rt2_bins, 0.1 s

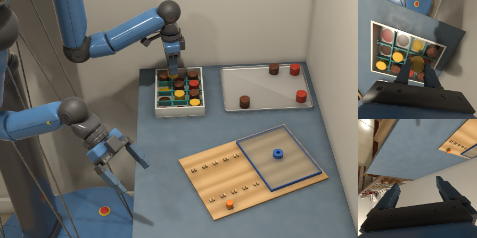R 405 -289 225, 72 -27 -64, 35 94 0, 94. L 353 326 101, 0 0 -100, -37 93 0, 35. Base. Camera 798 -1248 1358, -20 71 -68, 97 23 -4

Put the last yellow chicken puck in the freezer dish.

0 128 128 128 128 128 128 0 122 124 124 128 129 120 165 128 128 128
